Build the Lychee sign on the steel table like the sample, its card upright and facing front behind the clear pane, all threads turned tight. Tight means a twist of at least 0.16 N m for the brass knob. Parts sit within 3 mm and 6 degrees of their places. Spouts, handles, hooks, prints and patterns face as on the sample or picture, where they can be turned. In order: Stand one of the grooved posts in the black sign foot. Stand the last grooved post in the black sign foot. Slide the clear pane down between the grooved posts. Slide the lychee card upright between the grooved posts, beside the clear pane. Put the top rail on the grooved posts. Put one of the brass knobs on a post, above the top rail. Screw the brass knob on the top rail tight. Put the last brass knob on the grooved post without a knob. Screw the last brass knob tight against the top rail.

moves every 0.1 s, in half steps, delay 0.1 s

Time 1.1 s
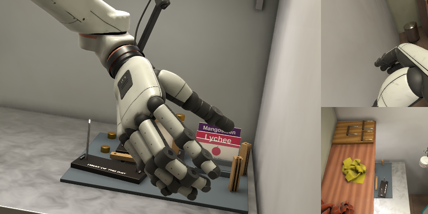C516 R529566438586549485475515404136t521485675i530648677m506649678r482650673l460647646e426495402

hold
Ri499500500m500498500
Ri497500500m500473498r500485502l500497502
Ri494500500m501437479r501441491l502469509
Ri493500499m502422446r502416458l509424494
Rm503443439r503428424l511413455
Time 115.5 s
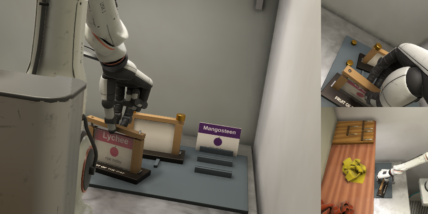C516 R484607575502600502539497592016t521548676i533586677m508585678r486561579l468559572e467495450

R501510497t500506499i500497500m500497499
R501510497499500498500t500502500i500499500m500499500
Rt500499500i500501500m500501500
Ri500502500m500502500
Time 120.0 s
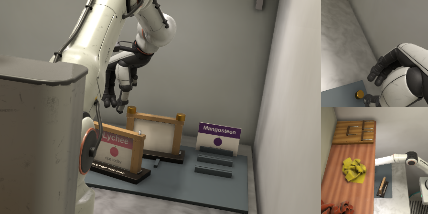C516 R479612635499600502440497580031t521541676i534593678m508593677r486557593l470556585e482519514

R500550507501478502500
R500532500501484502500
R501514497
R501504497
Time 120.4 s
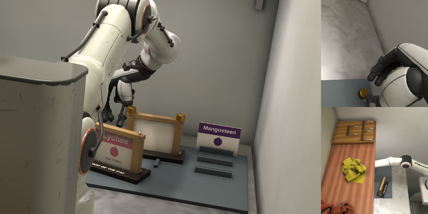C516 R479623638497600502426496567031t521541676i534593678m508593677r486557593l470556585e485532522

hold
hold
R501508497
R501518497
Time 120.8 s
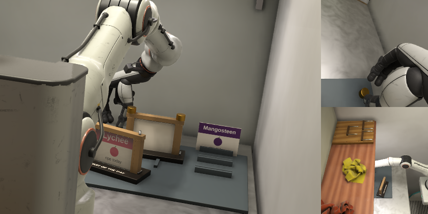C516 R479624638496600502426496567031t521541676i534593678m508593677r486557593l470556585e486532522

R501530497502498499500
R499534498t501502500i500499500m500498500
R499530498500500500500t501504500i500497500m500496500
R502518499t500504500
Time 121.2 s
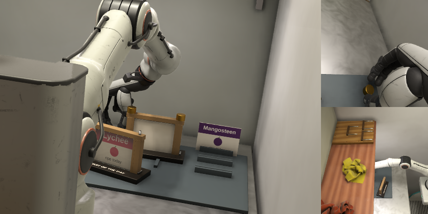C516 R479631638497600503425496566030t521541676i534592678m508592677r486557593l470556585e486534523

R501508497t500504500i500497500m500496500
Rt500503500i500497500m500496500
Rt500504500i500497500m500496500
Rt500504500i500497500m500496500
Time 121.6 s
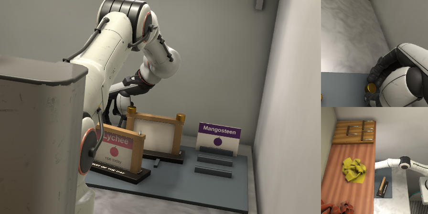C516 R479633638497600503426496567021t521545676i534588678m508587678r486557593l470556585e486535524

Rt500499500i500496500m500501500
Rt500503499i499500500m500499499
R499498498t501508497i499498499m500497498r500501498l500500498
R501488497t501514496i499496498m500494498r500500496l501500496
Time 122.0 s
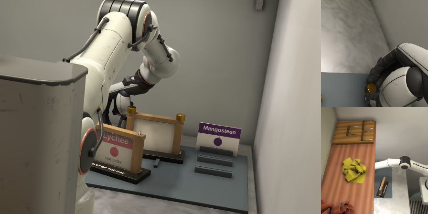C516 R479633638497600503426496567020t521546677i533587678m508586677r486557593l470556585e486535524

R501474497500498500500t501510498i500496499m500495499r500500496l501501496
R501458497500492500500t501509498i500495499r500500496l501501496
R500448493500484500500t500509498m500495498r500500496l501501496
R498436480500474500500t501511497m500494497r500501496
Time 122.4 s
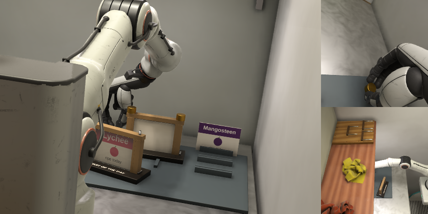C516 R479627638497600502423496563018t522548676i534587678m509586678r486557588l470556580e486534523

R494426466500468500500t501513496i499494498m500493497r500501496l500501497
R491428450500466500500r500501496l500501497
R489436439498464501500t501514496i498493498r499501496l500501497
R489444430497462502500r499501496l500501497
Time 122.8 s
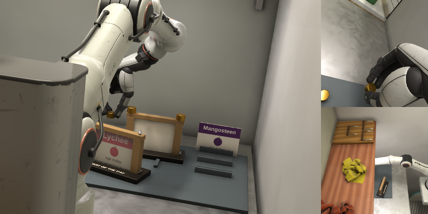C516 R477613630497600503410496543017t522548676i534587678m509585678r486558583l470558576e486530521

R488452426496464500500
R485458420496464500500i499493498m500493497r500502498l500501498
R485464420497464502500
R486470422497464502500
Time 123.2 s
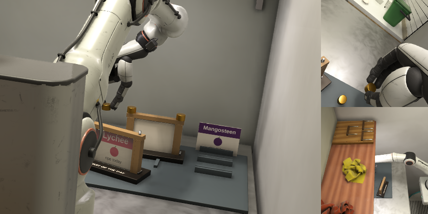C516 R474603614496600502402495517017t522548676i533587678m509585677r486559580l469559573e485521515

R487474427496466500500r499502499
R485476428496468500500
R486478429496470500500
R489482430496470500500
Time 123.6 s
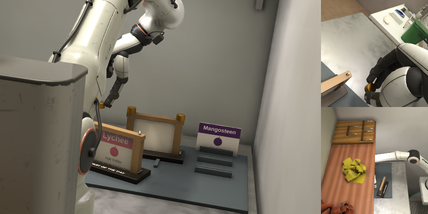C516 R471598598495600501400495492017t522548676i534587678m509585677r485561579l469559572e483513508

R488488433496470500500
R490500443496476500500
R493510460496482500500
R497516479497488499500
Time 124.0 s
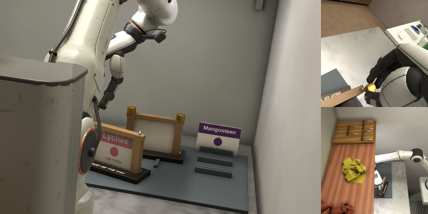C516 R469596585495600500404495473017t522548676i534587678m509585677r485561579l469559572e480507502

R499518491497494499500
hold
R501502497
hold
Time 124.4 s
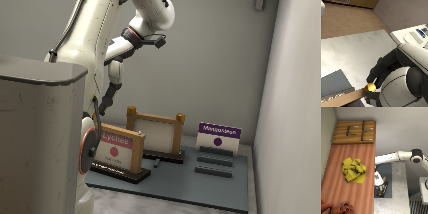C516 R469600584496600498405495469017t522548676i534587678m509585677r485561579l469559572e480508503

hold
R501498497501500502500
R502500496
R502500496504500502500
R502500496
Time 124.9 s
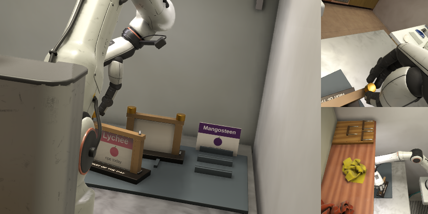C516 R469600583495600499405495469017t522548676i534587678m509585677r485561579l469559572e480508503

R502502496
R502504499
R499508498
R499510498
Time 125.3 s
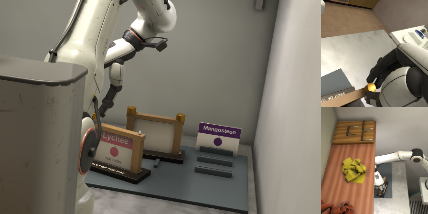C516 R469601583494600500405494469017t522548676i534587678m509585677r485561579l469559572e480508503

R501508497
R501504497
hold
hold
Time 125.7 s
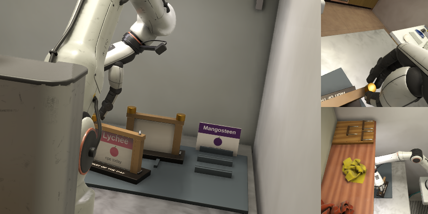C516 R469603583494600500405494469017t522548676i534586678m509585677r485561579l469559572e480508503

R501504495501540502500
R500504493501582502500
R500502493502598499500
R500502493502600499500
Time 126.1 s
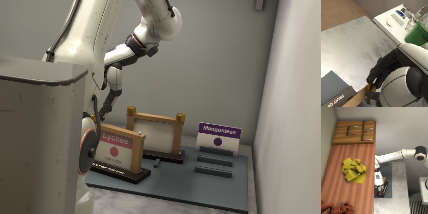C516 R469603583494600502400494508017t521548676i534586678m509585677r485561579l469559572e480502495

R498502492503596501500
R499504494504592500500
R499504494503586498500
R499502494503568498500
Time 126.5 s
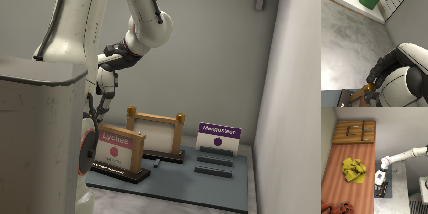C516 R469603583497600504430495571017t522548676i534586678m509585677r485561579l469559572e475492475

R499502494503552498500
R498504497502544499500
R500504496502544499500
R500504496502540499500
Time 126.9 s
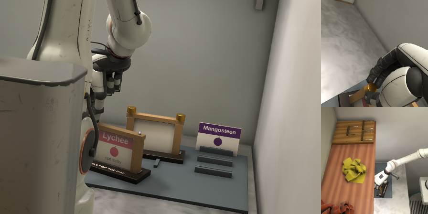C516 R469603582500600505464495593017t522548676i534586678m509585677r485561579l469559572e470488464

R498504497501530497500
R498504497499522498500
R501504497499520498500
R501504497502520499500
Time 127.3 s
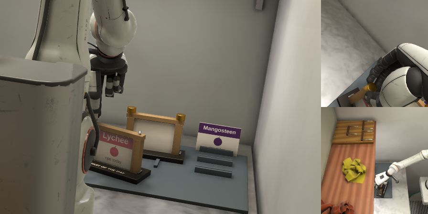C516 R469603582501600505485495599017t522548676i534587678m509586677r485561579l469559572e468487459

R498504497502520499500
R498504497499520498500
R499504498499520498500
R499504498500520500500
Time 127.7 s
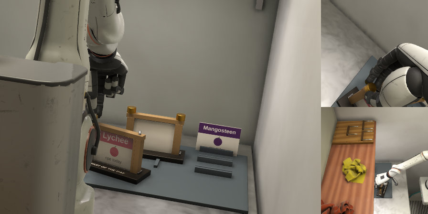C516 R469603582503600505500495600017t521548676i534587678m509586677r485561579l469559572e467487457

R498504497500520500500
R499504498500522500500
R499504498499526498500
R499504498499530498500
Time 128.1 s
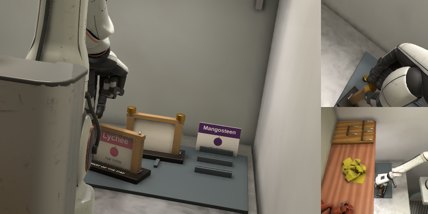C516 R468603582503600505517495598017t521548676i534587678m509586677r485561579l469559572e467487457

R499504498500532500500
R499504498500532500500
R499504498499532498500
R499504498499532498500
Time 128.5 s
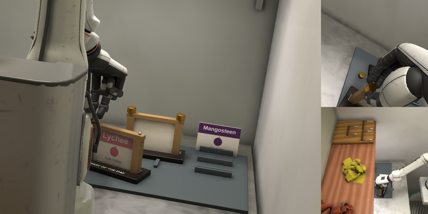C516 R468603582504600504540495592017t521548676i534587678m509586677r485561579l469559572e466487459

R499504498500542500500
R500504500500562500500
R498504501497580499500
R498504501497588499500
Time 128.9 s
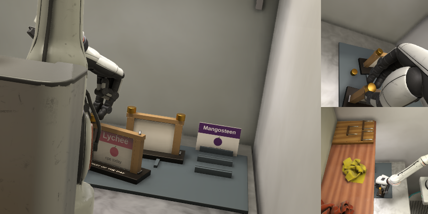C516 R468603582505600503572495569017t521548676i534587678m509586677r485561579l469559572e463488465

R499504503497590499500
R501504502497594499500
R501504502497596499500
R501504502497598499500
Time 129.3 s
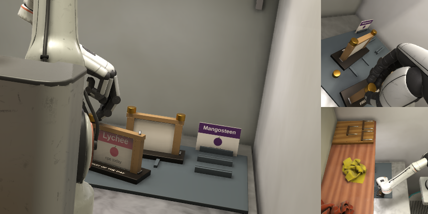C516 R468603583505600498600495506017t521548676i534586678m509585677r485561579l469559572e457495483

R503504501497600499500
R505504501498602501500
R504504500498604501500
R506504499498606501500
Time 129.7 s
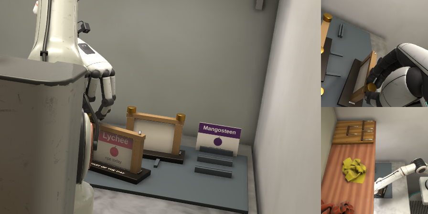C516 R468603583503600495576494435017t521548676i534586678m509585677r485561579l469559572e455509504

R506504499499608503500
R506504499499604503500
R505504497499594503500
R505504497499586503500
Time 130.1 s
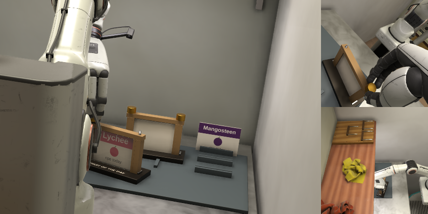C516 R468603584499600494507494400017t521548676i534586678m509586677r485561579l469559572e463522518

R505502497500582504500
R506502494500580504500
R504504495502576503500t501511497i499494498m499494498
R504502495501558502500t501505499i500498499m500498499
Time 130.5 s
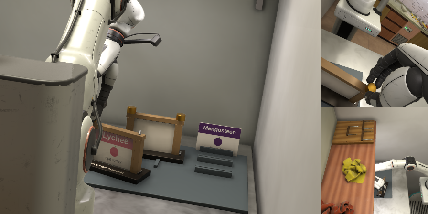C516 R469603584496600496449494414017t521548676i534586678m509585677r485561579l469559572e473522517

R502502496501532502500t501500500i500501500m500501500
R501502497502514503500t501499500i500502500
Rt500498500i500502500m500502500
R501502497t500498500i500503500m500502500
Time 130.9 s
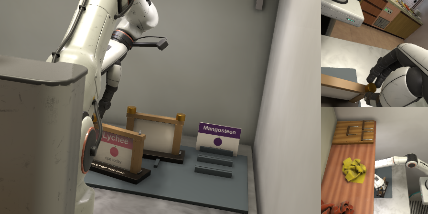C516 R469603584494600497431494428020t521546676i534588678m509587677r485561579l469559572e477518514

Rt500497500i500503500m500503500
Rm500503500
Rt500498500r500498505l501498504
Rl500498504
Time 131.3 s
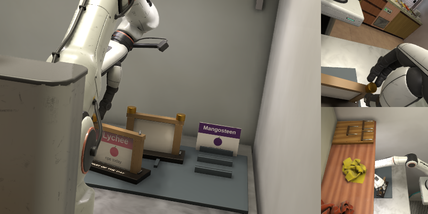C516 R469604584494600497431494428026t521543676i534591677m509590677r485561579l469559572e477518513

R501498495t500499500r501497510l500497508
Rr501499506l500499505
Rr500500505l501500504
Rr500500503l501500502
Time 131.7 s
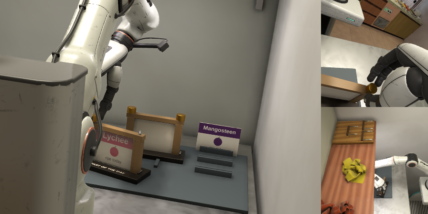C516 R469603583494600497431494428027t521542676i534591677m509591677r486558589l469556580e477517513

Rr499500503l501500502
R499498498499486498500r500500503l500500502
R499496498500454496500r500499502l500500502
R497496499499428494500r500499502
R495496499499420494500l501499501
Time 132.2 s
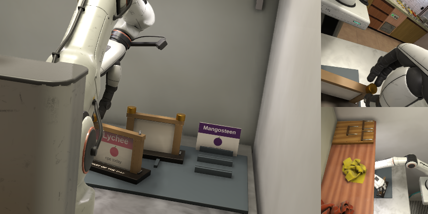C516 R469603583495600497443495418027t521542676i534591677m509591677r486558593l469556583e475519515

R495496499500418496500l501499501
R496496498499414498500
R498496497499406498500
R498498497498398497500
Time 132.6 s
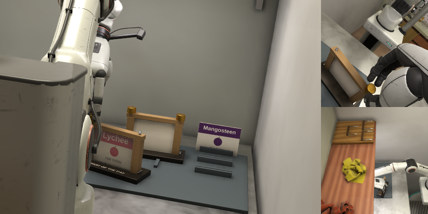C516 R468602583499600496502496400027t521542676i534591677m509591677r486557594l470555584e465521517

R497498495500398496500
R500498496501398497500
R500496496499396498500
R500496496501396497500
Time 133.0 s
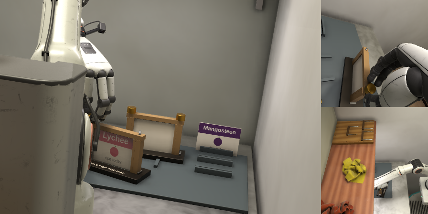C516 R468603583502600497571496430027t521542676i534591677m509591677r486557594l470555584e456511507

R500496496502398499500
R500496496502398499500
R501496495502400499500
R501498495502404499500
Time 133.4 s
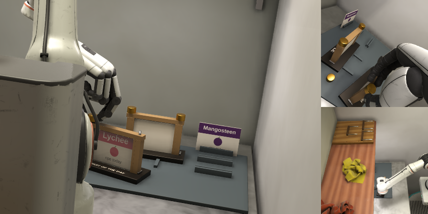C516 R468602583504600499600496501027t521542676i534591677m509591677r486557594l470555584e456497487

R501498495502406499500
R501496495503412501500
R501496495503420501500
R501496495503430501500
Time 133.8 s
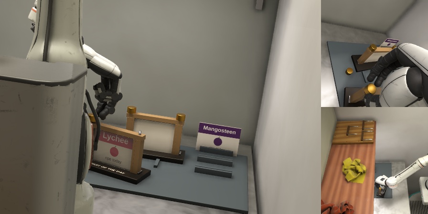C516 R468603583504600501575496566027t521542676i534591677m509591677r486557594l470555584e462489468

R501498495502436503500
R502498496502448503500
R503496498503466501500
R502496499503476501500
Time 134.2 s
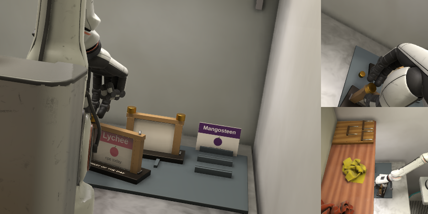C516 R468603582502600502536497593027t521542676i534591677m509591677r486557594l470555584e466487459

R502498499501478502500
R503500498501478502500
R503498498501478502500
R502498499501478502500
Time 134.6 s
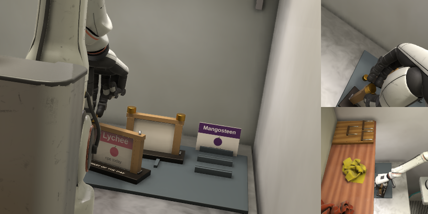C516 R468603582501600504518496598027t521542676i534591677m509591677r486557594l470555584e467487457

R502498499500476500500
R502500499500476500500
R502500499501478502500
R501500497501476502500
